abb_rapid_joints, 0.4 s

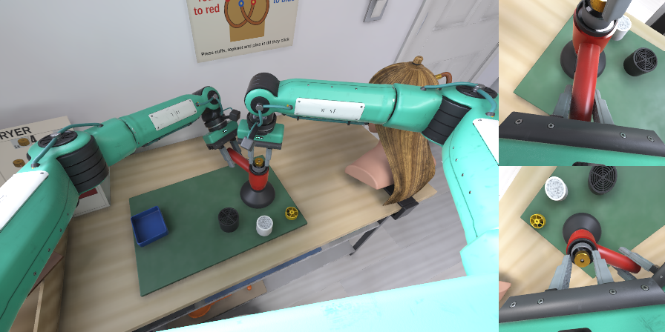R joints 84 33 -89 104 -95 89 90, 559 -106 184, 0 0 -100, 33 95 0, 34. L joints 77 6 -91 51 -64 86 79, 638 -44 105, -46 -35 -82, -61 79 1, 31. Torso joints 630. Base. Head -9 49. Camera 133 -13 667, 64 -10 -76, -15 -99 0
T_ROB_R: MoveAbsJ [84.0,32.7,-89.1,103.7,-95.5,88.7,90.1], vmax, fine, tool0;
T_ROB_R: g_MoveTo 34.5;
T_ROB_L: MoveAbsJ [76.7,6.2,-90.9,50.6,-64.1,85.8,78.6], vmax, fine, tool0;
T_ROB_L: g_MoveTo 30.8;
Set_torso [630.0];
Set_base [0.0,0.0,0.0];
Set_head [-8.6,49.2];

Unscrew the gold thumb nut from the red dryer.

T_ROB_R: MoveAbsJ [83.6,32.6,-88.5,103.7,-95.8,89.5,118.1], vmax, fine, tool0;
T_ROB_L: MoveAbsJ [76.7,6.2,-90.9,50.6,-64.1,85.9,78.8], vmax, fine, tool0;
T_ROB_L: g_MoveTo 0.0;
Set_base [0.1,0.0,0.0];
